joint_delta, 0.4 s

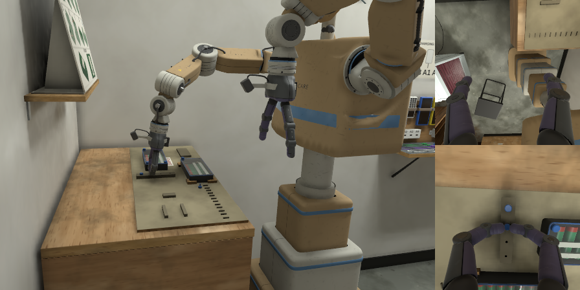R joints 95 8 -122 64 -57 8 -120, 520 -180 20, 17 0 -98, 0 -100 0, 7, tips 0 -12 131, 0 11 132. L joints 140 40 -112 136 -71 33 -86, 279 255 232, 0 0 -100, 0 -100 0, 126, tips 0 75 146, 0 -74 147. Torso joints 500. Base. Camera 608 942 413, -26 -93 -25, -96 26 4

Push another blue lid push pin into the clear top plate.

R504501502505497500502493t500502498i500493496 B500500500
